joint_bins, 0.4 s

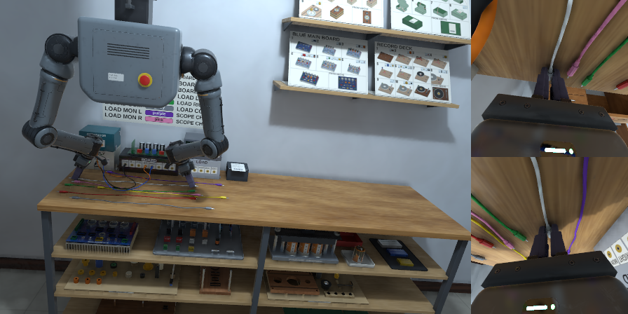R joints 7 17 -50 80 53 -90 85, 367 -240 817, 0 -42 -91, 100 -1 0, 11. L joints -3 22 -33 86 42 -83 80, 361 335 817, 2 42 -91, -100 4 0, 11. Torso joints 605. Base. Camera -1291 -240 1549, 94 -12 -32, -9 -99 11

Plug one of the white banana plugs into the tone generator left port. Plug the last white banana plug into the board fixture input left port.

130 131 124 132 130 124 128 0 128 131 126 132 129 126 127 0 128 128 128 128
